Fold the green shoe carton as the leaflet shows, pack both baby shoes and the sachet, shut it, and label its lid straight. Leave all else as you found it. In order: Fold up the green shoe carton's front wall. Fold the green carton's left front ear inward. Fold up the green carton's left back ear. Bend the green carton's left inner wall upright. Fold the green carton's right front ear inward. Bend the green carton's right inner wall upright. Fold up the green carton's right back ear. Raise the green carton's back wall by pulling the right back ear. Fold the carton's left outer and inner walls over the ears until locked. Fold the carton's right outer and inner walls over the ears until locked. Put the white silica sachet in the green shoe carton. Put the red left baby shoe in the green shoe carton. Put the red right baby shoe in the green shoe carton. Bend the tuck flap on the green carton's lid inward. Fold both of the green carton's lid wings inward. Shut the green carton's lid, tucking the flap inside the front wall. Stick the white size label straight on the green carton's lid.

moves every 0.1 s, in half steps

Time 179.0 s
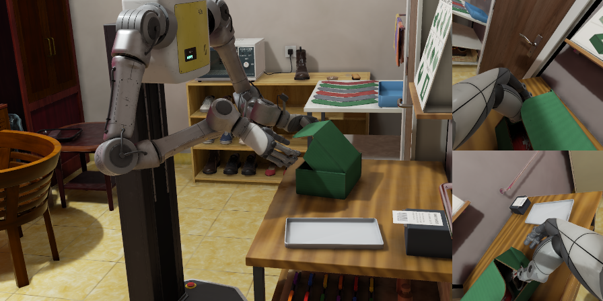C518 R546632652580543542529533410055t513515634i525586635m506586636r488586631e421622621 L582641708566545440437489423000t517460634i525445635m506444634r489447631e517627801

R505474507472476500500 Lt500486495
R507478513472476500500 Lt500486495
R508478512472476500500 Lt500486495
R507478511472476500500 Lt500486495
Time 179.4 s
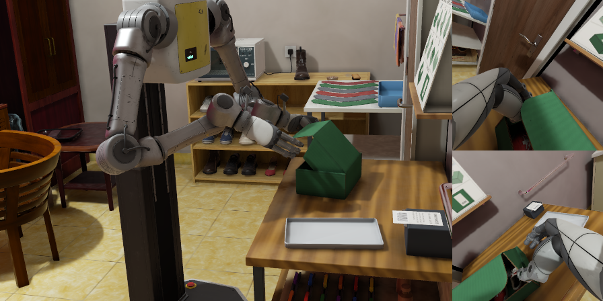C518 R547627654572553545544515412055t513515634i525586635m506586636r488586631e426618612 L582641708566545440437489423000t517460634i525445635m506444634r489447631e517627801

R507476511470476499500 Lt500486495
R507476513470476499500e532470454 Lt500486495
R508476512473474499500e536464452 Lt500486496i499507498
R508478512473474499500e535466456 Lt500486496
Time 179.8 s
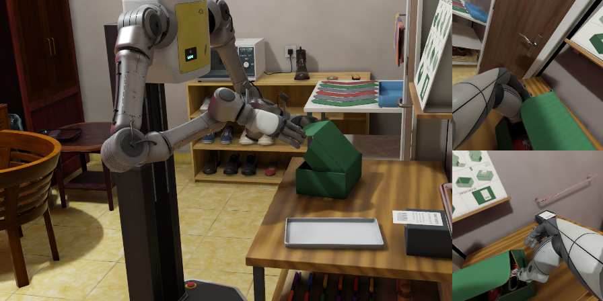C518 R549623656565561545558498418055t513515634i525586635m506586636r488586631e433612603 L582641708566545440437489423000t517460634i525445635m506444634r489447631e517627801

R508478512472476500500e536468462 Lt500486495
R507476513472476500500e537466463 Lt500486495
R507476513472476500500e537464463 Lt500486495
R507478513472476500500e539464464 Lt500486495
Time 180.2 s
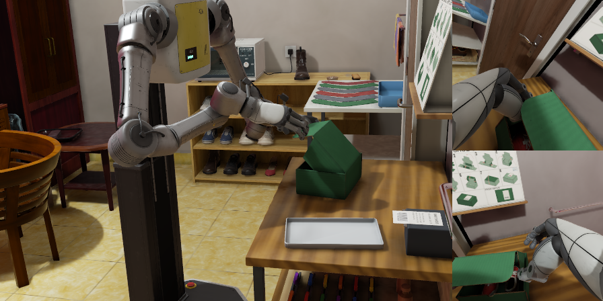C518 R550619658557571542573481434055t513515634i525586635m506586636r488586631e440605596 L582642708566545440437489423000t517460634i525445636m506443634r489447631e517627801

R507476513472476500500 Lt500486495
R507476513472474500500 Lt500486495i498507497
R509478517473476502500 Lt500486495
R519488531474482510500 Lt500486495
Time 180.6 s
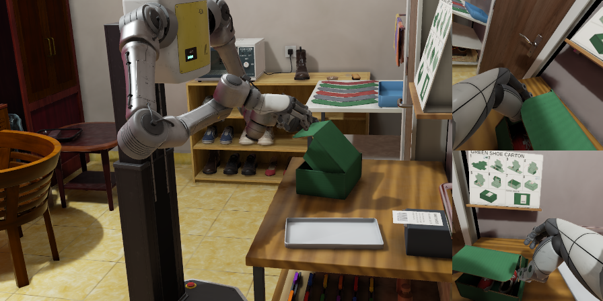C518 R552615661550579535583469453055t513515634i525586635m506586636r488586631e449598590 L582642708566545440437489423000t517460634i525445635m506443634r489447631e517627801

R528496548475490518500e614488511 Lt500486495
R537504563477498525500e639498537 Lt500486495
R539510570478504531500e645504559 Lt500486495
R541514571479506532500e642502575 Lt500486495
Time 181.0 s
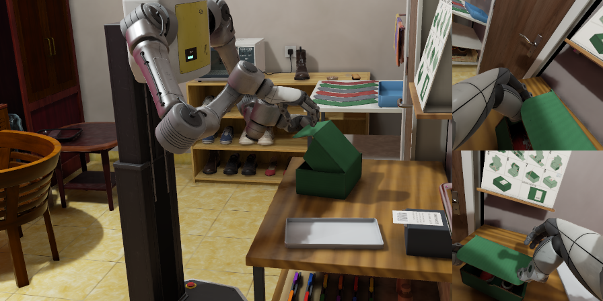C518 R559616672534591523589477460055t513515634i525586635m506586636r488586631e475597597 L582642708566545440437489423000t517460634i525445635m506443634r489447631e517627801

R539514570479506532500e639484575 Lt500486495
R539514570479506532500e632476582 Lt500486495
R537510566479506529500e609480584 Lt500486495
R522506543488504518500e564490558 Lt500486495
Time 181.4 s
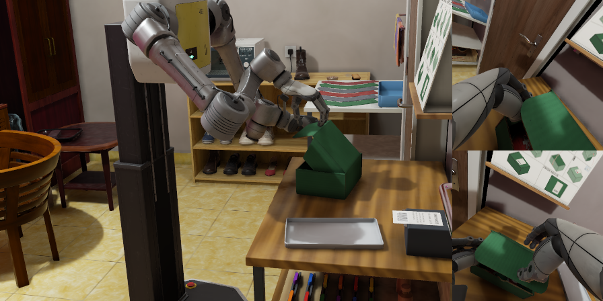C518 R566620685513599507590491458055t513515634i525586635m506586636r488586631e501594614 L582642708566545440437489423000t517460634i525445635m506444634r489447631e517627801

Lt500486495
R496498499500500500500 Lt500486495
Lt500486495
R498500496 Lt500486495
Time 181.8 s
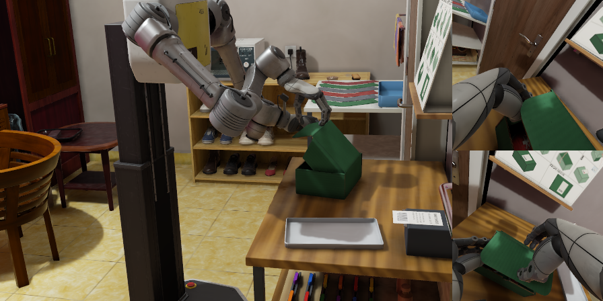C518 R567620687510599505590493458055t513515634i525586635m506586636r488586631e504594617 L582642708566545440437489423000t517460634i525445635m506443634r489447631e517627801

R499506494 Lt500486495
R501514493500500497500 Lt500486495
R500518490498502496500 Lt500486495
R500518490 Lt500486495
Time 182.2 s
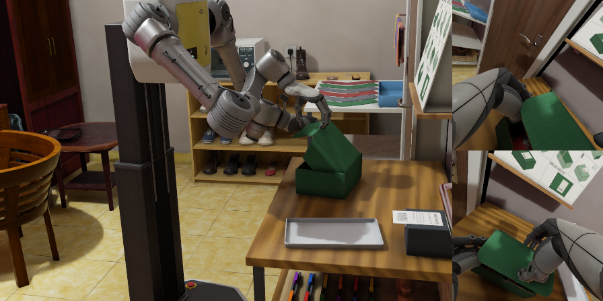C518 R568623686511599505590492458055t513515634i525586635m506586636r488586631e502595616 L582642708566545440437489423000t517460634i525445635m506444634r489447631e517627801

R499510494 Lt500486495
Lt500486495
Rt500501500 Lt500486495
Lt500486495
Lt500490497i498505498
Lt500497499i499502499m500501500r500501500
Lt500501500i501500500m500499500r500499500
Li501499500
Li500499500m500498500r500498500
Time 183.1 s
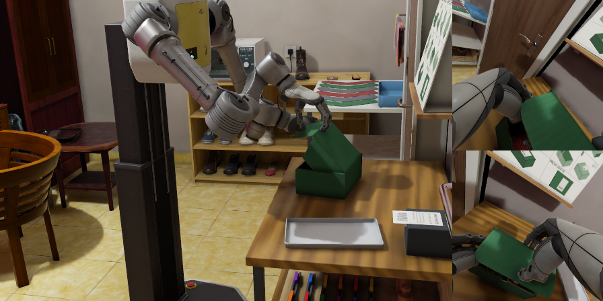C518 R568625685512599504590491457054t513515634i525586635m506586635r488586631e502595616 L582642708566546440437489423002t516462635i526444635m506443634r489447631e517627801

Lt500501500i499498500r500498500
Lt500503500i500497500m500497500r500497500
Lt499507500i500491500m500493501r500491500
Lt498510499i500487500m500489501r500485500
Lt498511499i500489500m500490501
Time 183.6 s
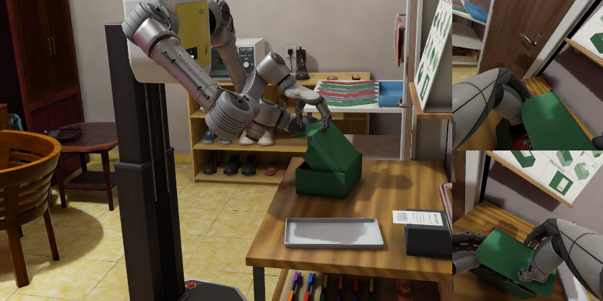C518 R568625685512599504590491457054t513516634i525586635m506586635r488586631e502595616 L582642708566546440437489423017t515468634i525435635m506435635r489437631e517627801

Lt499509499r500491501
hold
hold
Lt500501500
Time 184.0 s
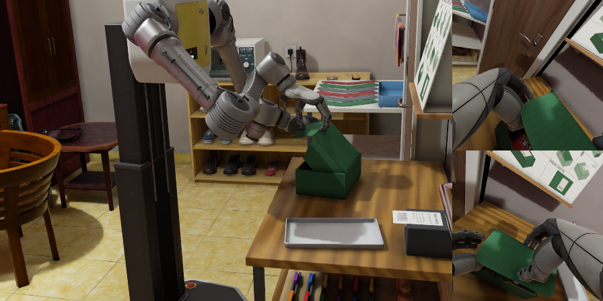C518 R568624685512599504590491457054t513516634i525586635m506586635r488586631e502595616 L582642708566546440437489423030t514476634i525429635m506429636r489428632e517627801

Lt500499501
Lt500498501
Rt500500499m501500499 L496496502t500497501
L487492510496504499500e478502518
L475488518491512495500t500497500e456500539
L469484526487514494500e446498552
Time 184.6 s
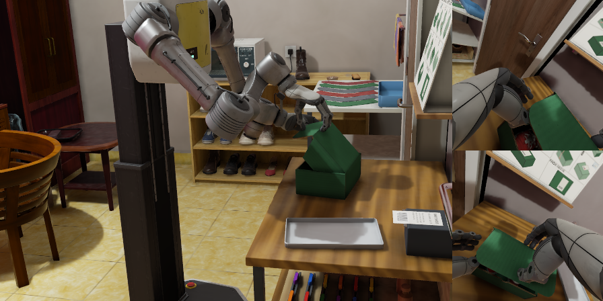C518 R568625685512599504590491457054t513515633i525586635m507586635r488586631e502595616 L579640710563542435433487427027t515473634i525429635m506429636r489428632e513627805

L472484529487516494500t500498500e448492556
Rt500500501m500500501 L494488539487524500500t500498500e459478574
L517492552486532504500t500498500e471460594
Rm499499501 L531492561485536509500e480448602
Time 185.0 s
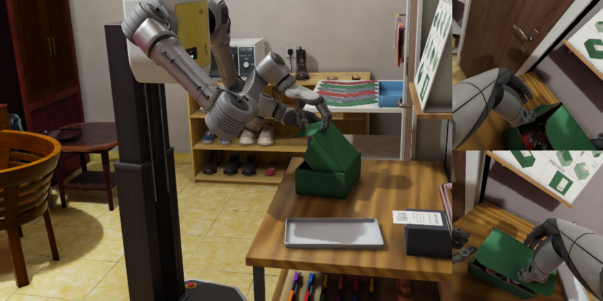C518 R568625685512599504590491457055t513515634i525586635m507587635r488586631e502595616 L578638718549536420421479442025t515470634i525429635m506429636r489428632e503622820

L534490560487536507500e486444591
L534490553490536503500e497446577
L536494541494536498500e508454557
L537498521502534488500e508478525
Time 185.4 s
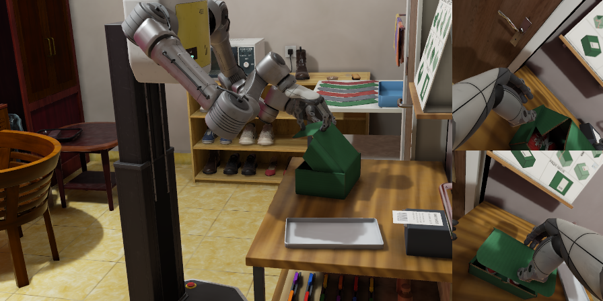C518 R568624685512599504590491457054t513515634i525586635m506586636r488586631e502595615 L585636728525531408409475466025t515470634i525429635m506429636r489428632e502611837

L537502501509530479500e505502497
L537504492514526473500e506516479
L536502490514524473500e513516477
L534502489512524472500e525508482
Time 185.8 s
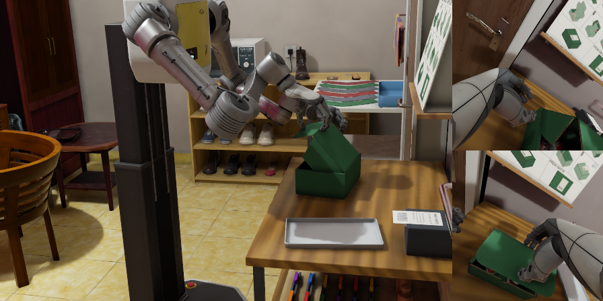C518 R568625685512599504590491457054t513515634i525586635m506586636r488586631e502595615 L593638726513536408401495484025t515470634i525429635m506429636r489428632e504613835

Rm500500499 L536502490512526472500e537502483
L536506490514526473500
L536504490514524473500
L534502489514524473500
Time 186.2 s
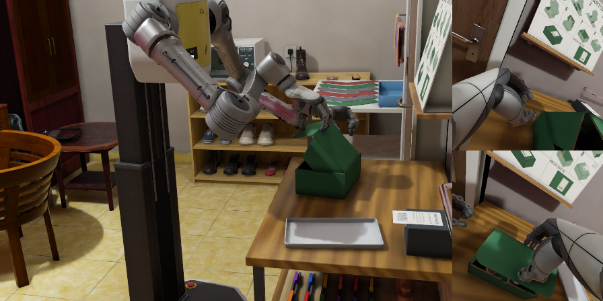C518 R568625685512599504590491457054t513515634i525586635m506586635r488586631e501595615 L600640724504544410401516503025t515470634i525429635m506429636r489428632e511613831

Rm501499500 L533502488514526473500
L534502486514526473500
L536502487513526474500
Rm500500501 L534502489513526474500
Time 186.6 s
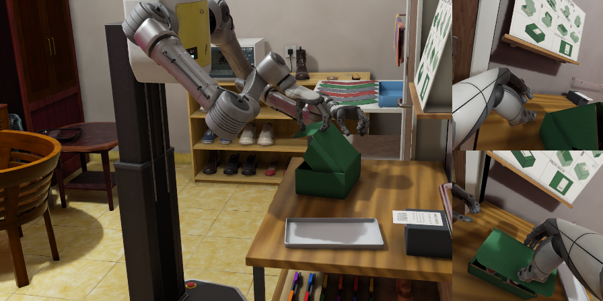C518 R568625685512599504590491457054t513515634i525586635m507586635r488586631e501595615 L607641722497551414408531522025t515470634i525429635m506429636r489428632e520613826

L534502489514526473500
L533502488514526473500
L530502488514524476500
L519500492510514485500
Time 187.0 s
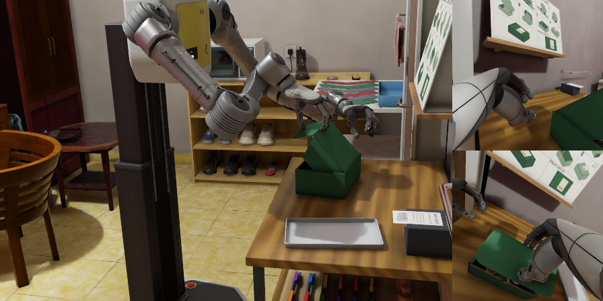C518 R568625685512599504590491457054t513515634i525586635m507586636r488586631e501595615 L615642720492561421422545543025t515470634i525429635m506429636r489428632e531612821

hold
Rm499499500
hold
hold
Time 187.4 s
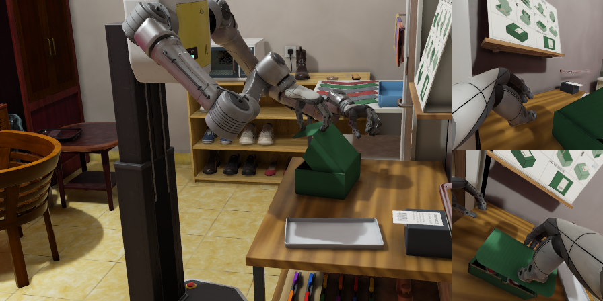C518 R568625685512599504590491457054t513515634i525586635m506586636r488586631e501595615 L615642720492562422423546544025t515470634i525429635m506429636r489428632e532611821

hold
R497500498
R498500496 L498498496
hold
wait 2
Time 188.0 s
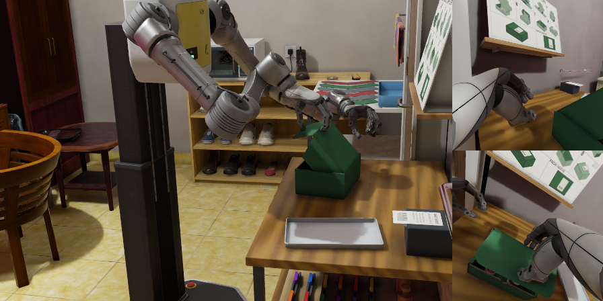C518 R568625685512599504590491457054t513515634i525586635m506586635r488586631e501595615 L615642720492562422423546544025t515470634i525429635m506429636r489428632e532611820

Rm501500499 L512500494504512488500
L526502490510522477500
L534502486514526473500
L532502485514526473500
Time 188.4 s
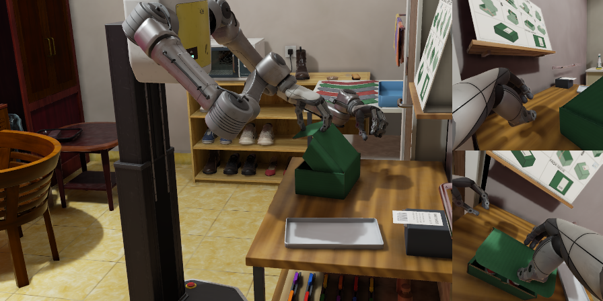C518 R568625685512599504590491457054t513515634i525586635m507586635r488586631e501595615 L620644718491567427435552556025t515470634i525429635m506429636r489428632e539609815

Rm500500501 L528502484514526473500
L519502479514526473500
L502506466514526473500
Rm499500500 L486508450514526473500
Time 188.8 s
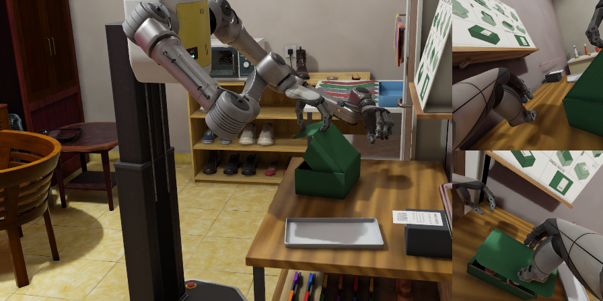C518 R568625685512599504590491457054t513515634i525586635m507586635r488586631e501595615 L624646713492577437462556573025t515470634i525429635m506429636r489428632e549606808

L476510443516526474500e525496459
L472510442516526474500
L472510442514526473500
R496500499 L471510441514526473500
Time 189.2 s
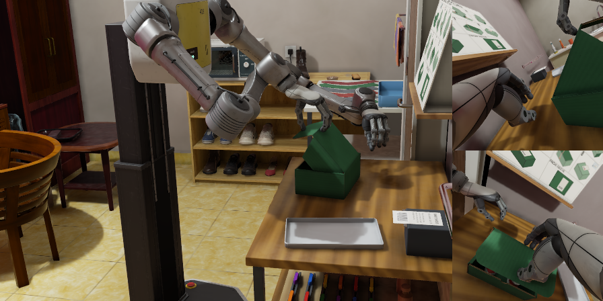C518 R568625685512599504590491457055t513515634i525586635m506586635r488586631e501595615 L620648702496584445484554583025t515470634i525429635m506429636r489428632e554605800

R494504501497500495500 L469512442514526473500
R492508504493500492500 L471510441514526473500
R491512505493502489500 L471510441513526474500
R492514507493502489500 L471512441513526474500
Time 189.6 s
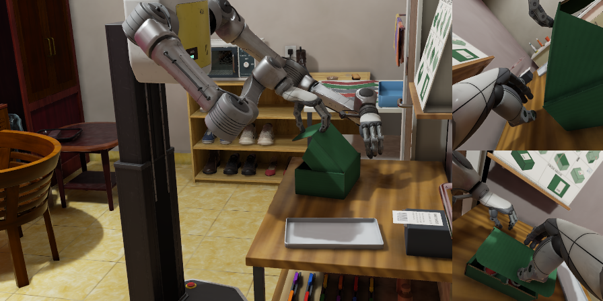C518 R567626686518598500589484457055t513515634i525586635m506586635r488586631e501597616 L614652689504589455514544589025t515470634i525429635m506429636r489428632e558603793

R492514507493500489500 L469512442514526473500
R492514507493500489500 L470510445513524474500
R492514507492500488500m501500501 L470510461508514483500
R493514505492500488500t500501499e502502507 L471510479
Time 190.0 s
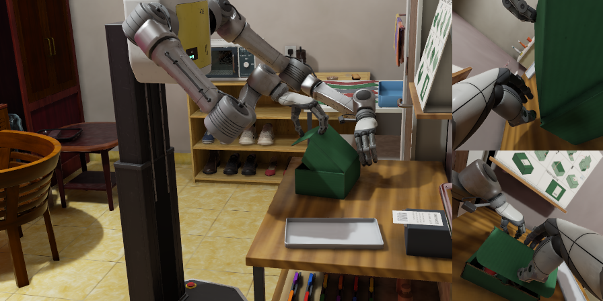C518 R566629686525597494587474458055t513515634i525586635m506586635r488586631e500599618 L609655679512591461532534589025t515470634i525429635m506429636r489428632e562601786

R498520503489500481500e499502504 L470510489
R504526501487500474500e495506503 L473508492
R515530494e496504499 L482506493
R527532486502500501500e498498493
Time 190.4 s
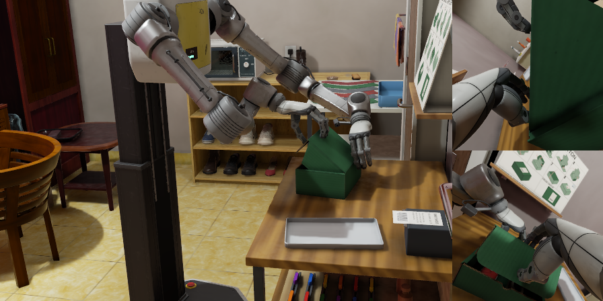C518 R569634686537592488583462460056t513514633i525586635m507587636r488586631e500600619 L605657678512591461532534589025t515471634i525429635m506429636r489428632e560602786

R535530479509500517500e503490487
R533528481511500522500t500502501e504488488
R513528490503500502500t500503501m499499500e497502498
R490534503491500480500m499499499e485520509 Lt500499500
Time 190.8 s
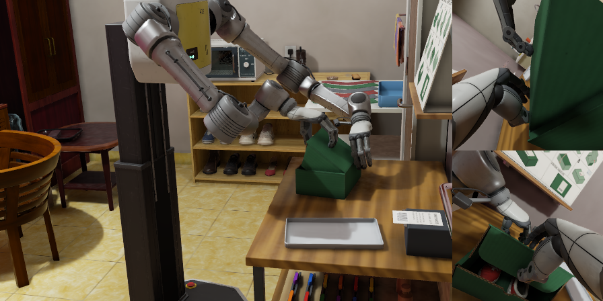C518 R574641684530595491586469459056t513514634i525586635m506586636r488586631e500598618 L605657678512591461532534589025t515471634i525429635m506429636r489428632e561602786

R475538508483500466500t501504500e481530518
R474536510485500465500
R484524508490500477500 Lt500498499
R492508504 L497498500500500500500
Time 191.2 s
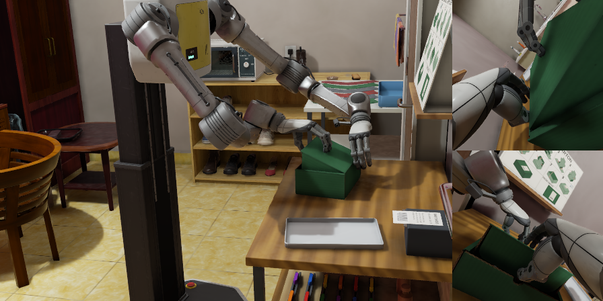C518 R571646685548586483578450463056t513515634i525587635m506588635r488586631e496604621 L605657678512591461532534589024t515469634i525429635m506429636r489428632e560602786

Rt501503500m500498500
R497500500
Rm500497500 Lt500501500
Ri499498500
Lt500501501
Rm501496500
L497498500
Ri500498500
Rm500496499
Rt501504500i500498500
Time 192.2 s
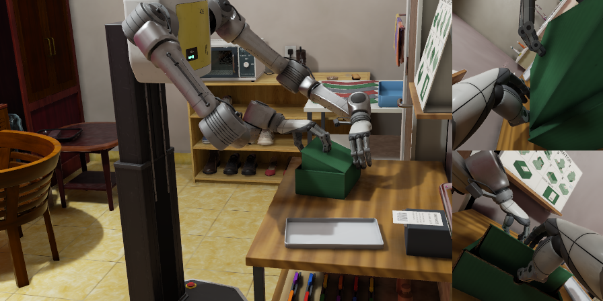C518 R571646685548586483578449463055t513515634i525587635m507587636r488586631e496604621 L605657678512591461532534589024t515470635i525429635m506429636r489428632e560602786

R497498500503498502500t500499500i500502500m500500499r500504500
R493496502505498509500t499495500i500506500m500504499r500508500
R492494501509498515500t499494499i500507500m500505499
R492494501509498517500t499495500i500505500m499505500
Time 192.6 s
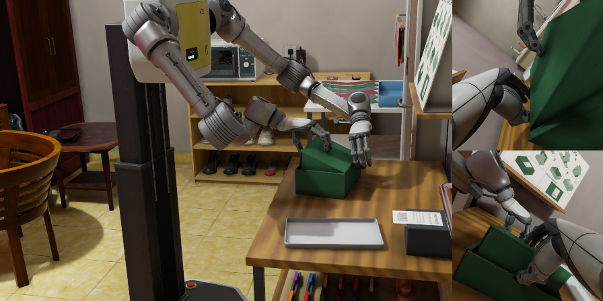C518 R570646685541590488582458462067t512509634i525593635m507592635r488594631e496604620 L605657678512591461532534589024t515470635i525429635m506429636r489428632e560602786

R492494501509498517500i500502500e503488487 Lt500501500
R492492501510498516500t500499500
R492494501511498519500
R494498501513500523500t500501500i500499500m500499500 L497498500
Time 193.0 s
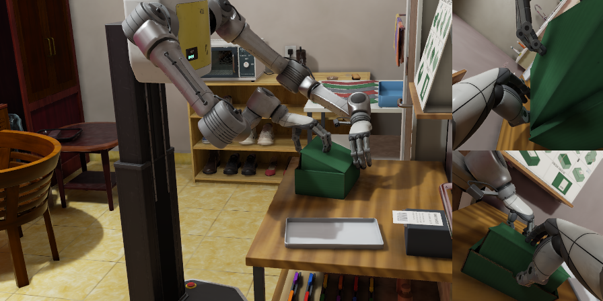C518 R568645686531595494587469460071t512508634i525595635m506596635r488594631e496602618 L605657678512591461532534589025t515471635i525429635m506429636r489428632e560602786

R496500499513500526500m500498500 Lt500499500
R497500500513500526500m501497500e511486493
R498500499512500527500
R497500500512500527500m500496501
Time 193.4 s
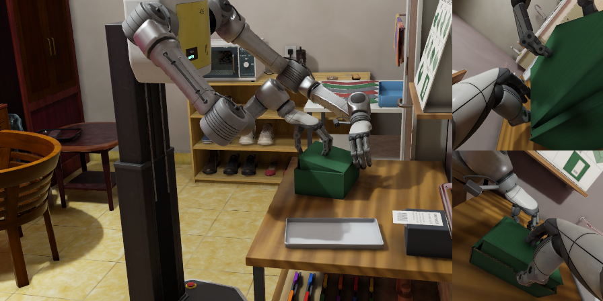C518 R567645686510599503591493458070t512508634i525594635m507595635r488594631e498600617 L604657678512591461532534589024t515470635i525429635m506429636r489428632e560602786

R497502500511500522500m500496501
R497506500507500513500
R496510499504500508500
R494512501504500508500
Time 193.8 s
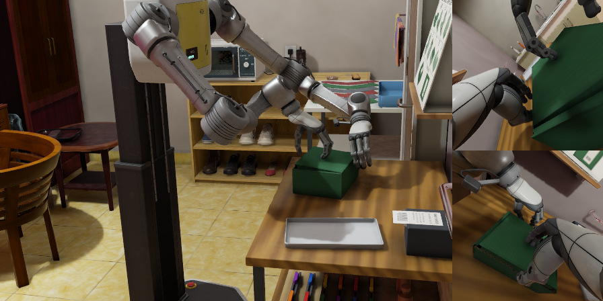C518 R566647686500600508591503458069t512508634i525594635m507593636r488594631e498599616 L604657678512591461532534589024t515470635i525429635m506429636r489428632e560602786

R497514500504500508500m499498500
R497514500504500508500
R497510500m499499500
hold
